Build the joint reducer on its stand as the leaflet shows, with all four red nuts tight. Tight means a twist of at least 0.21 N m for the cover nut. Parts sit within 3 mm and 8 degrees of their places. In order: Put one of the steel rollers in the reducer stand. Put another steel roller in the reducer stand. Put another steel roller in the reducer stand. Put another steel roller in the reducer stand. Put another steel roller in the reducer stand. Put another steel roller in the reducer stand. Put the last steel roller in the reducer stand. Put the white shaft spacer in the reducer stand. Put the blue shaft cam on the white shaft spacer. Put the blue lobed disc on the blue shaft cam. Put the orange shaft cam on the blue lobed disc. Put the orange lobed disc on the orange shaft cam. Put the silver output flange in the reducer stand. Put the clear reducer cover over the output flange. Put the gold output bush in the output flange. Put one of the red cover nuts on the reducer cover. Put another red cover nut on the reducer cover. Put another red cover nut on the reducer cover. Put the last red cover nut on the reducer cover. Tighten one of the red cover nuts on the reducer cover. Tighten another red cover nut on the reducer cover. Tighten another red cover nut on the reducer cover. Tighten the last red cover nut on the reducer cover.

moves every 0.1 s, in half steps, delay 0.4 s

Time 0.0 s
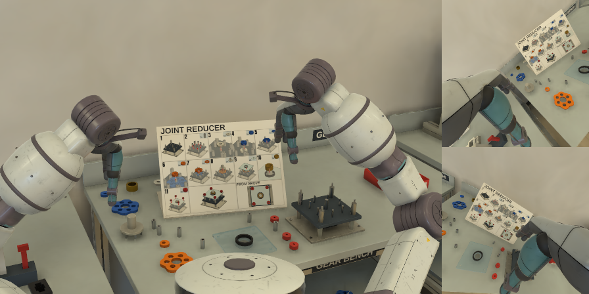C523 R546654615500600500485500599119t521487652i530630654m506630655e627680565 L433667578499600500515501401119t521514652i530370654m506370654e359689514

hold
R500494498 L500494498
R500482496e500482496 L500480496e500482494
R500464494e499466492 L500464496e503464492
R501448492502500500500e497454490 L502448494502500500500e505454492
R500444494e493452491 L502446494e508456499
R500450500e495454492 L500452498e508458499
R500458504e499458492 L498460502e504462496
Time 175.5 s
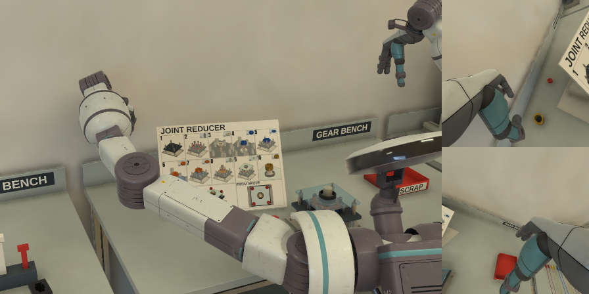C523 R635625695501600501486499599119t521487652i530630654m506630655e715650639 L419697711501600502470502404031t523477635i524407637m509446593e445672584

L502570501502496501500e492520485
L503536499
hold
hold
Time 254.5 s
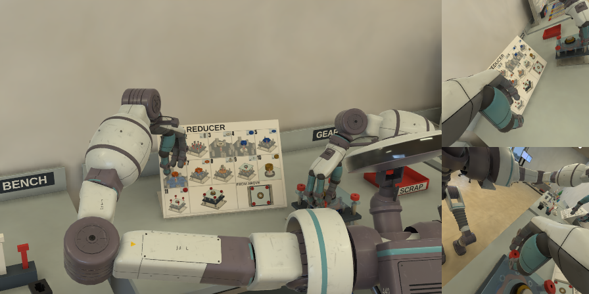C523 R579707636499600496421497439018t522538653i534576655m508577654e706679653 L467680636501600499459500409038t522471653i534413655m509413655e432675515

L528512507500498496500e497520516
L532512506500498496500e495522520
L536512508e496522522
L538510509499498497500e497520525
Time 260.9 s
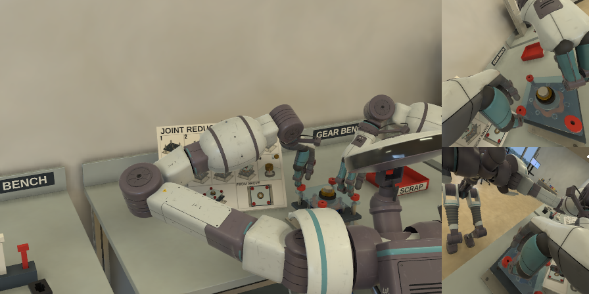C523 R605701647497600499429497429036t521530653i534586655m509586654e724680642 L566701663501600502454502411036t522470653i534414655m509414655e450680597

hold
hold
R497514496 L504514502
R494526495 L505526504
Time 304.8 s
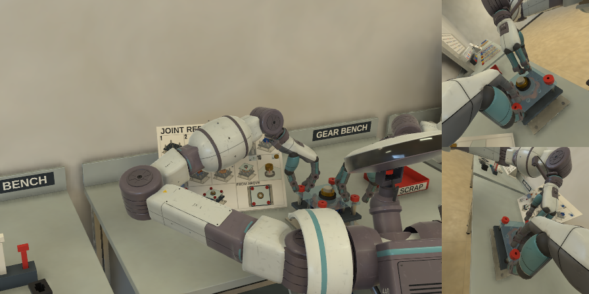C523 R606708648498600500403498523036t521530653i534586655m509586654e743679626 L566708662501600501403502477018t529462653i535424654m507424653e450682597

L504466491t495508500i500489500m501490501
L515460469500504500500t494508500i499492500m501492501
L525464448500510500500t496504501m501496501e501478498
L533478425500516500500m501500501e501486498
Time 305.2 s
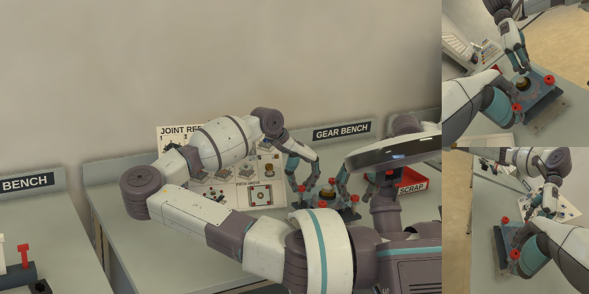C523 R606708648498600500403498523036t521530653i534586655m509586654e743679626 L566707662502600501403502476022t528464653i535422654m508421653e450681597

L538490414500520500500t499499500e499490497
L537502418498520499500
L531504430498514499500t499500500
L522506449498508499500
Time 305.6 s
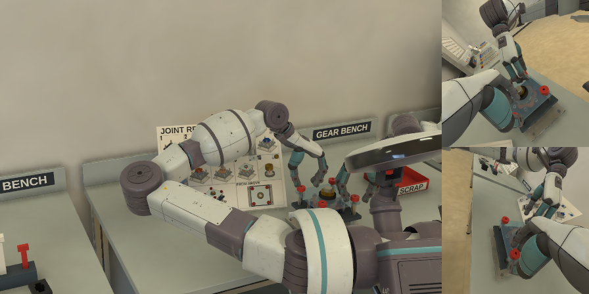C523 R606708647498600500403498523036t521530653i534586655m509586654e743679626 L572699650501600501401502483037t522471653i534414654m509413654e450678597

R500498500 L517506464
R499482502 L509506480
R496466509500498500500
R485460531500490500500
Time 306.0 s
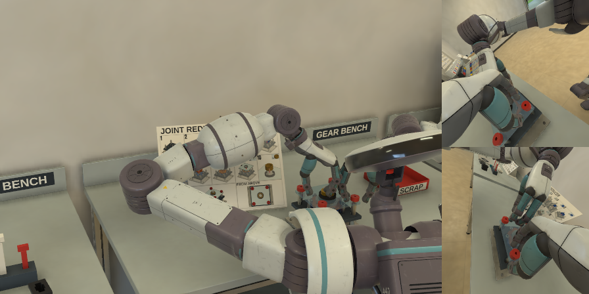C523 R606708648498600500403498523036t521530653i534586655m509586654e743679625 L577700638501600501400501492036t522470653i534414654m509414654e450677597

R474464554500480500500
R466480577500470500500
R461494588500464500500e437510559
R462502584500468500500e434506555
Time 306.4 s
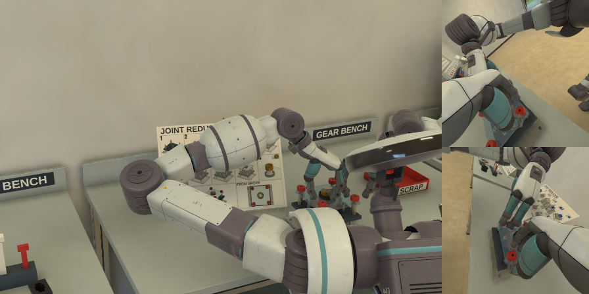C523 R605703650498600501402498520036t521530653i534586655m509586654e740677628 L578701635502600500400502492037t521471653i534414654m509414654e450678597

R466502572500476500500 Le499494497
R475504552500486500500
R483506536
R493506519
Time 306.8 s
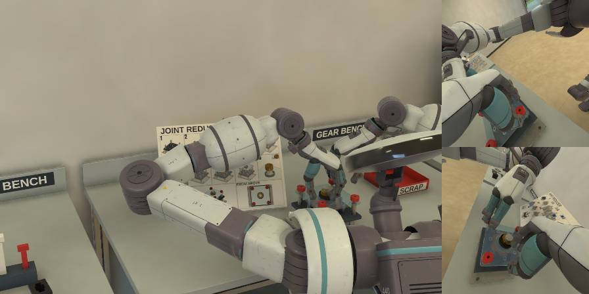C523 R598700667498600500400498497036t521530653i534586655m509586654e728679639 L578701635502600500400502492037t521471653i534414654m509414654e450678597

hold
hold
hold
hold
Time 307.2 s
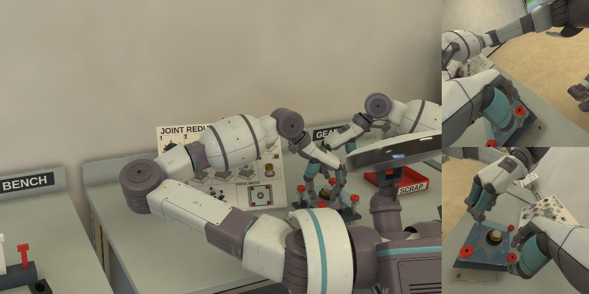C523 R594701675498600499400498491036t521530653i534586655m509586654e721680644 L578701635502600500400502492037t521471653i534414654m509414654e450677597

hold
hold
hold
L500502500
hold
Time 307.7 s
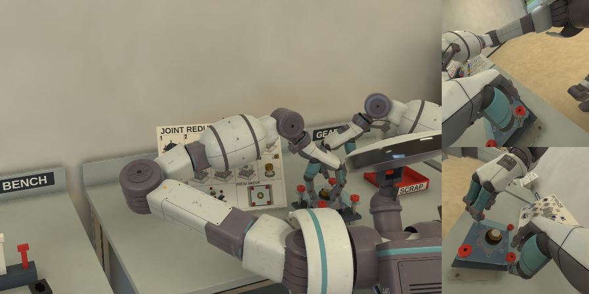C523 R594701675498600500400498491036t521530653i534586655m509586654e722680644 L578701635502600500400502492037t521471653i534414654m509414654e450677597

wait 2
R496512500 L504512500
R491526500 L507526499
R491532500 L509532500
R492528498 L507528503
R490514493 L510516507
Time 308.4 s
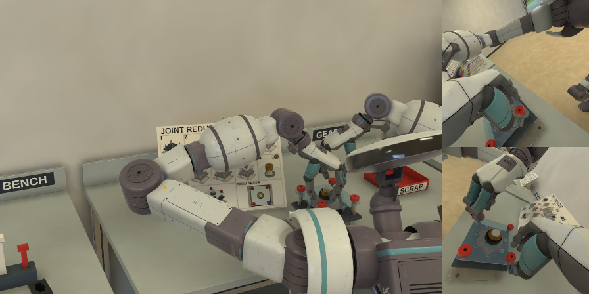C523 R594702675498600500400498491036t521530653i534586655m509586654e722680644 L578702635502600500400502492037t521471653i534414654m509414654e450677597

R489504486 L510506511
R492500485 L509500513t500499500
R492500485 L507502514
R491500487t501504500 L509502513t500495499
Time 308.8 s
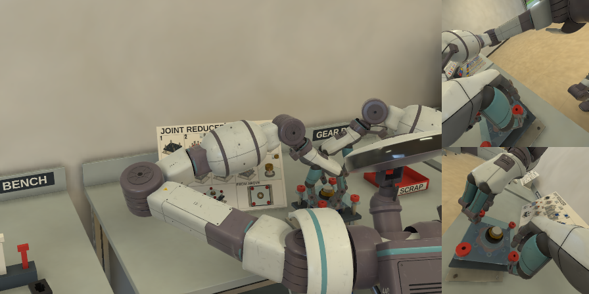C523 R592707675498600499400498491036t521530653i534586655m509586654e721683645 L580707636502600500400502492037t521471653i534414654m509414654e451680598

R490500489t501504500 L510500511
R489500490t501505500 L514500509t500493499
R486500493t501506499e491490505 L514500507e508490511
R485500495t500507499 L515500505t501492499
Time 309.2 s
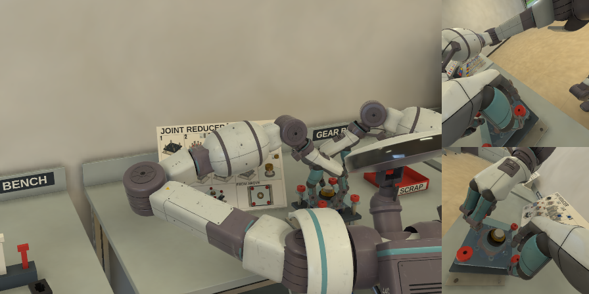C523 R590707672498600500400498491040t521526653i534586655m509586654e720683645 L582708638502600500400502492040t522474654i534414654m509414654e452680601

R484500497t499508499 L516498503t502492499
R485500499 L516500499t503492499
R483500503 L517500497t504493499
R484500506t497503499 L516500494t505495500
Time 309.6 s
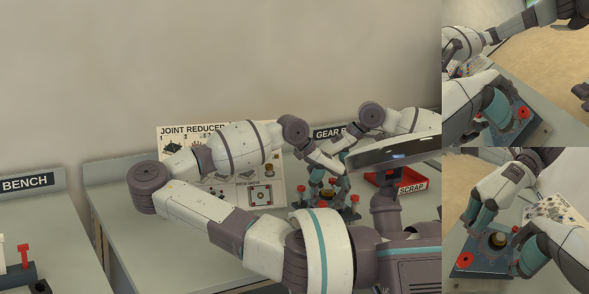C523 R588707670498600499400498491039t523527654i534586655m509586654e719681646 L584708640502600500400502493039t519473653i534414654m509414654e454679603

R484500506t496502499 L517500492
R487500509t495501499 L516500490t506499500
R488500512t494499500 L514500489t506501500
R490502515t495497500 L511502485t506503501
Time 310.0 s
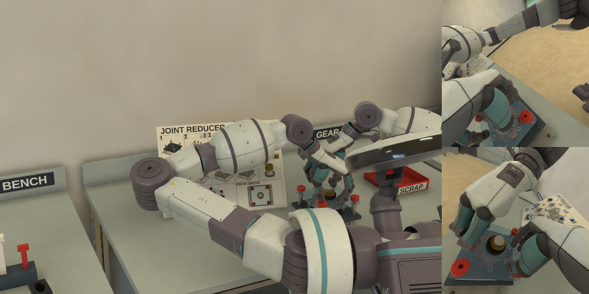C523 R585707670498600499400498492034t525532653i534586655m509586654e717681647 L587708640502600500400502493033t518467652i534414654m509414654e456679606

R492502516t495495501 L510502485t504505501
R496502518t495494501 L504502482t503506501
R499502521t496493501 L501502483t501507501
R503502521t496492501 L498502481t501508501
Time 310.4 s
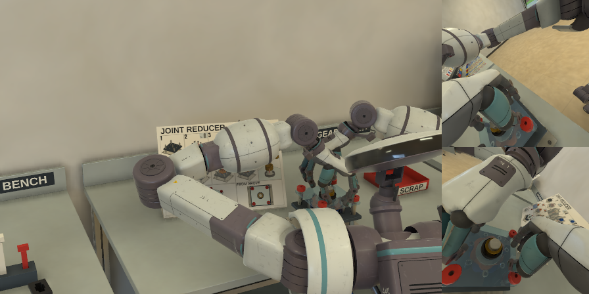C523 R582707671498600500400498492030t522536652i534586655m509586654e714681649 L590707639502600500400502493030t522464652i534414654m509414654e458678607

R508502520t497491501 L494502484t500509501
R512502517t498490501 L489502486t499509501
R515502516t500489501 L486502487t498509501
R516504512t502488502 L485502490t497509501
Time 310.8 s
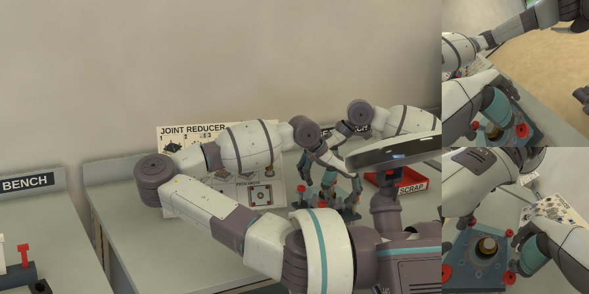C523 R581707675498600500400498491031t520535652i534586655m509586654e712682650 L591707635502600500400502492031t524465652i534414654m509414654e457678607

R517504510t503488502e512496493 L484502492t496509501e486498482
R517502506t505489502 L483502494t495509501
R518502504t506493501 L481500498t493509501
R517502501t507496500 L482500500
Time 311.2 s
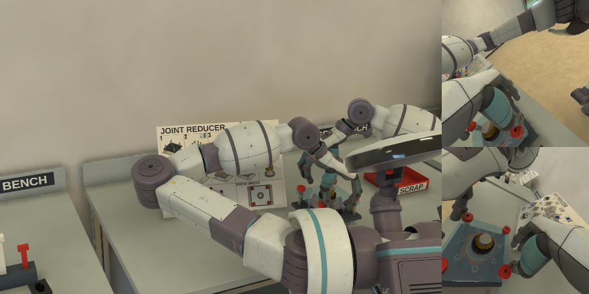C523 R582707678498600500400498491033t517533652i534586655m509586654e712682650 L589707632502600500400502492034t525468653i534414654m509414654e455678605

R516502499t507499500 L483500503t493505500
R515500496t506501500 L485500504t494502500
R516500494t505503500 L484500506t494500500
R514500493t504504500 L485500508t494498500
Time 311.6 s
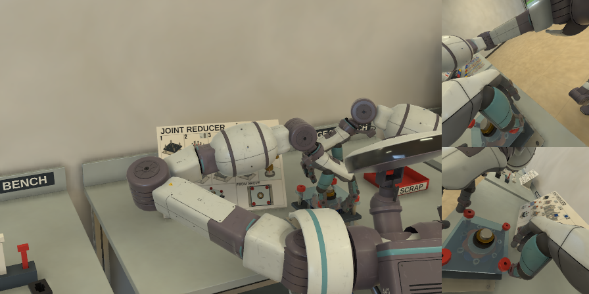C523 R586707679498600500400498491043t519523654i534586655m509586654e715682648 L586708631502600500400502492041t524475654i534414654m509414654e453678601

R513500491t504505500 L486500511t495497499
R510500489t502506500 L490500513t496496499
R508500488t502506499 L491500514t497495499
R506500487t501506499 L493500514t497495499
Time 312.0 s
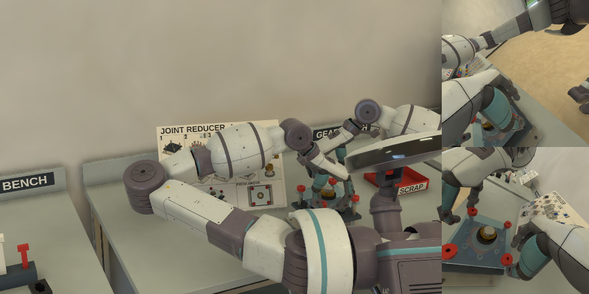C523 R589707678498600500400498491042t523524654i534586655m509586654e718683647 L583708632502600500400502492042t521476654i534414654m509414654e451679599

R505500485t502506499 L497500516t498494499
R501500483500500500500t502506499 L499500515
R499500484 L501500516t499494499
R496500485t501506499 L504500515t500493499e506494507
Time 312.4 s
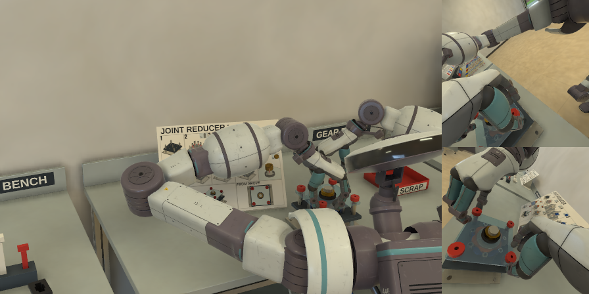C523 R591707676498600500400498491039t522527654i534586655m509586654e720683645 L581708634502600500400502492040t519474654i534414654m509414654e451680598

R493500486 L507500514
R491500487t500506500 L509498513t501493499
R488500488t500507500 L510500511t502493499
R486500491 L511500510t502492499
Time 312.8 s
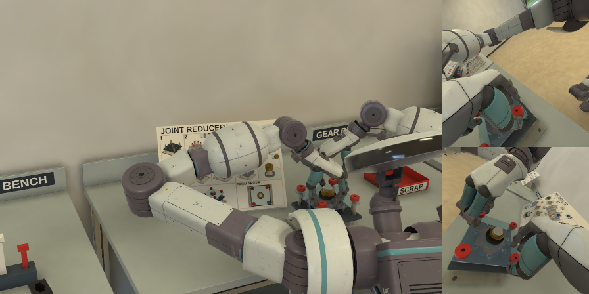C523 R591707673498600500400498491038t523528653i534586655m509586654e721683645 L581708637502600500400502492039t519473653i534414654m509414654e451680599

R486500493 L514500507t503493499
R484500497t498506499 L516498503t503493499
R483500499 L517498501t504494499
R484500501t497504498 L516500499t505494499
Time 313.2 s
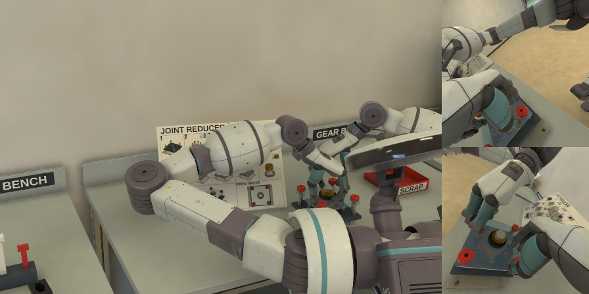C523 R590707671498600500400498491036t523530654i534586655m509586654e720683645 L582708639502600500400502492037t519471653i534414654m509414654e453680602

R484498501t496503498e488492507 L517500497
R485500504t496499499e488492507 L516500494t506497500
R484500506 L517498492
R484500510t495498500 L515498492t506500501
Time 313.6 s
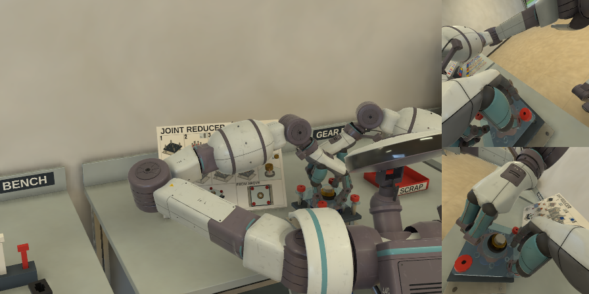C523 R586708670498600500400498491031t524534653i534586655m509586654e718682647 L586708640502600500400502493034t518468653i534414654m509414654e455679605

R487500514t494497500 L514500489t506502501e505492504
R489500515 L511502485t506503501e500492500
R492502516t494496501 L508502484t505505501e501490498
R497504512t494495501 L503502488t504506501e499496497
